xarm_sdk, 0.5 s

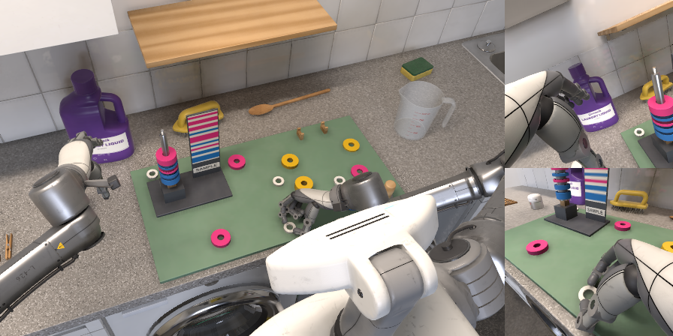R 472 -158 22, -16 55 -82, 96 29 0, 13, tips 16 30 123, 18 70 124, 7 47 77, -11 43 69. L 652 235 246, 32 -28 -91, -94 5 -34, 104, tips 9 10 133, 25 -112 135, 6 -113 135, -11 -113 131. Camera -78 221 1054, 57 -28 -77, -41 -91 3
right.set_servo_cartesian([472.2, -158.4, 22.5, -180.0, -34.8, 106.6])
right.set_gripper_position(105)
right.move_thumb(16.2, 29.6, 122.5)
right.move_index(18.0, 70.4, 123.6)
right.move_middle(7.1, 46.8, 77.2)
right.move_ring(-10.7, 43.5, 68.6)
left.set_servo_cartesian([652.0, 235.4, 245.7, -159.3, -14.3, -98.4])
left.set_gripper_position(850)
left.move_thumb(8.8, 9.9, 133.1)
left.move_index(24.9, -112.4, 134.9)
left.move_middle(6.5, -112.6, 135.3)
left.move_ring(-11.4, -113.2, 131.3)

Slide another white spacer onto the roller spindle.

right.set_servo_cartesian([506.5, -116.9, 99.3, -180.1, -35.3, 98.2])
right.set_gripper_position(0)
right.move_thumb(16.2, 34.7, 120.4)
right.move_index(18.8, 65.2, 121.8)
right.move_middle(7.1, 46.9, 71.4)
right.move_ring(-10.7, 44.5, 64.1)
left.set_servo_cartesian([651.7, 235.2, 246.0, -159.3, -14.4, -98.5])
left.move_middle(6.5, -112.5, 135.3)
